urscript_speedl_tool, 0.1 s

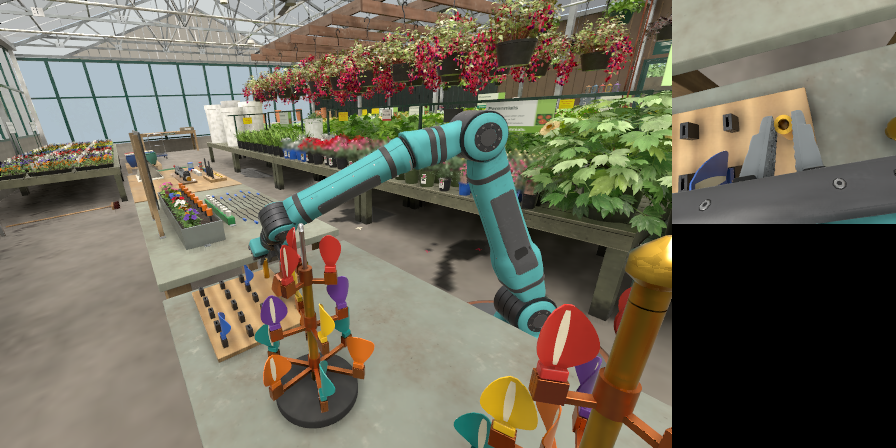R -248 432 865, -37 75 54, 83 0 56, 17. Base. Camera 509, -2 35 94, 100 5 0

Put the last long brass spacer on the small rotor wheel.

speedl(in_tool([0.045, -0.002, -0.051, 0.00, 0.00, 0.00]), a=5)
rq_move(255)
set_base([0.000, 0.000, 0.00])
